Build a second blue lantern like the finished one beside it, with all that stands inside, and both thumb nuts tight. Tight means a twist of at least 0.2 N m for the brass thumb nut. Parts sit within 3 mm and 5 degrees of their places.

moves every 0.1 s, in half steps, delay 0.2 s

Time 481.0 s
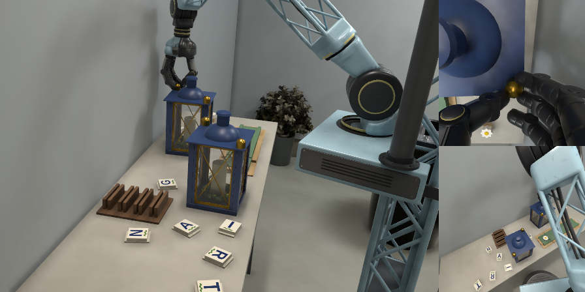C522 R469604656497600500402497520009t500485674i530513677m500517678r470505673e519488562

hold
Rt500520490i500489496m500481492
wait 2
R499500498500506500500e491506492
R499500498500512500500
R499500498499514498500
R499500498499512498500
R498500499500508500500
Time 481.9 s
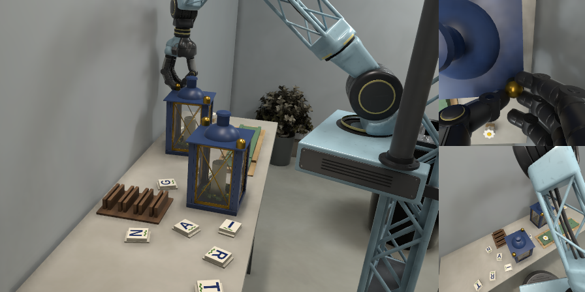C522 R469604656497600500403497525009t500485674i530513677m500517678r470505673e518488561

hold
hold
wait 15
R499498496502506499500
R499498496500510500500
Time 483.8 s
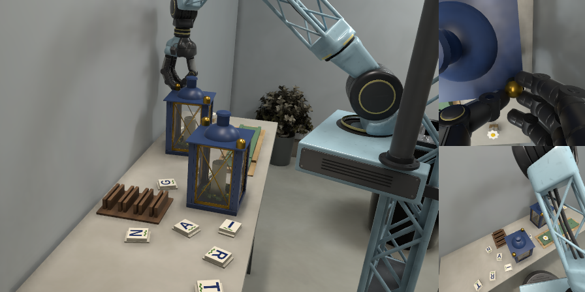C522 R469605656497600500404497528008t500485674i530513677m500516678r470505673e517489560

R499498498500512500500
R499500498500510500500
R498498499500508500500
R498498499
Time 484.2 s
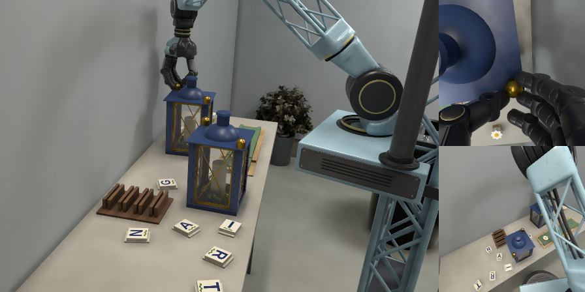C522 R469604656497600501406497534008t500485674i530513677m500516678r470505673e517489560

hold
Rt500519491
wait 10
R498498499500506500500i500489495m500481491
R499498498500510500500
R499498496500512500500
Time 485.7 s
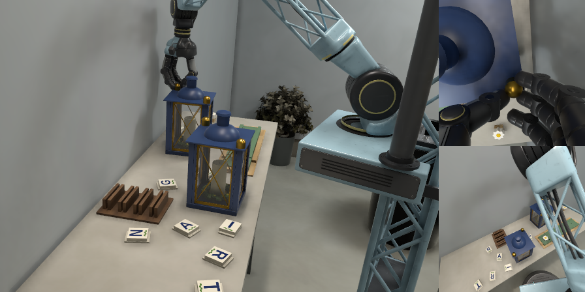C522 R469604656498600501407497536008t500485674i530513677m500516678r470505673e517489560

R499498496500510500500
R499498498500508500500
hold
R498498499
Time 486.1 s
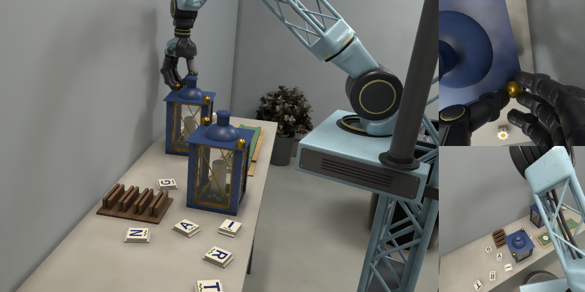C522 R469605656498600501409498541008t500485674i530512677m500516678r470505673e517489559

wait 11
R499498498500506500500
R499498496500510500500
R499498496500512500500
R499498496500510500500
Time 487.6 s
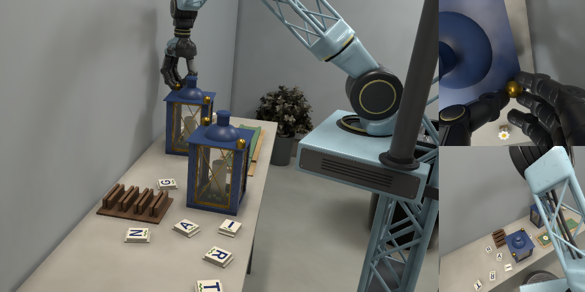C522 R469605656498600501410498543008t500485674i530512677m500516678r470505673e516489559

R499498498500508500500
hold
hold
hold
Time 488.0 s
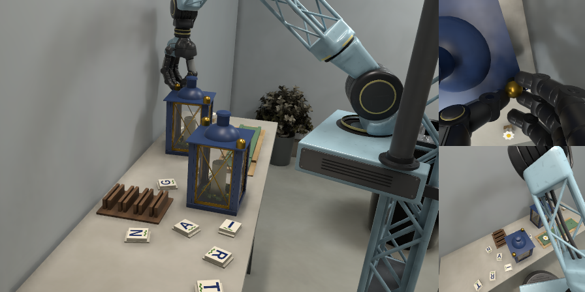C522 R470605656498600501412498548008t500485674i530512677m500516678r470505673e516490558

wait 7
Rt500518492m500480491
hold
hold
Rt500514495i500492497m500482493r500502501
Rt500511496i500493498m500485494
Rt500505498i500497499m500494498r500501500
Rt500501500i500499500m500499500r500499500
Rt500500499i500500499m500500499
Ri500501500r500500499
Rt500500499m500500499r500501499
Rt500499500i500502500m500501500r500503500
Rt500499500m500501500
Rt500501499r500501500
Rt500498499i500504499m500502499r500503500
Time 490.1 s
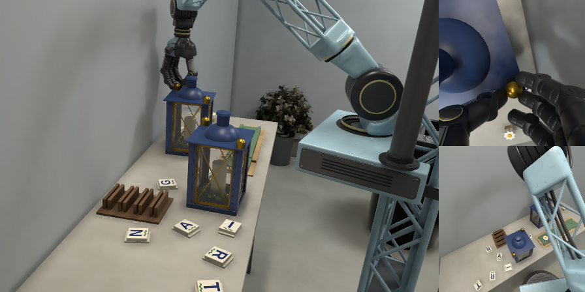C522 R469604655498600501413498549015t500481675i530515677m500519678r470506673e516490558

R499498498
Rm500502500
R500498500t500499499i500501500
Rt500496500i500503501m500502500r500508502
R501498502t500496501m500501500r500510504
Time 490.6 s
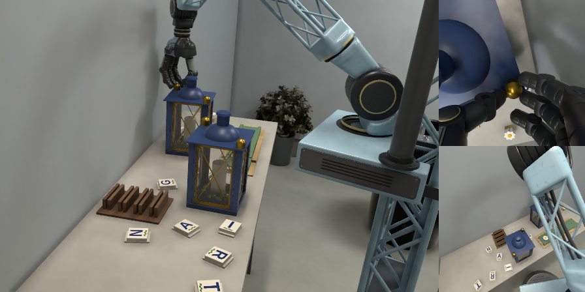C522 R469604655498600501413498549019t500479675i530518676m500521677r470509673e516490558

Rt500495502i500505502m500502500r500512504
R500496500i500504501r500509503
R500494500
R500492500m500501500
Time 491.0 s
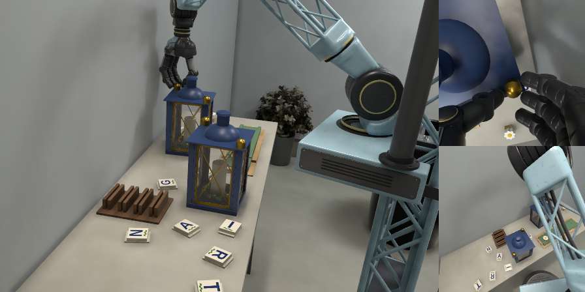C522 R469604655498600501413498549024t500476675i530521677m500523678r470518677e516490558

R500490500t500499500i500501500r500502500
R500488500
R500490500r500501500
hold
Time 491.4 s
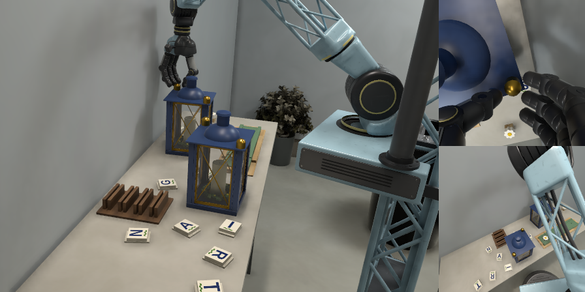C522 R469602655498600501413498549027t500474676i530524678m500524678r470523678e517489558

hold
R502494499
R502484499
R500468500e506492492
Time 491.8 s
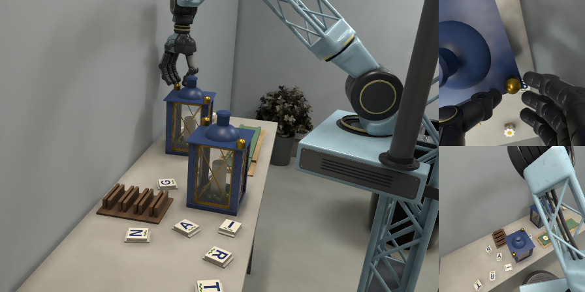C522 R469601655498600501413498549027t500474676i530524678m500524678r470524678e517489558

R500456500
R500438500
R502428499500502500500
R508438491500510500500e515478481
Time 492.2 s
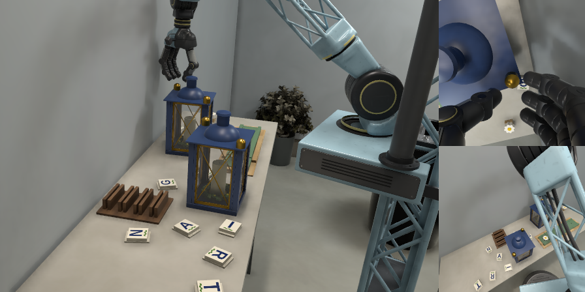C522 R469595655498600501413498549028t500473676i530524678m500524678r470524678e518487556

R513458482500518500500
R516478475500526500500
R521490473500532500500
R523498470498534499500
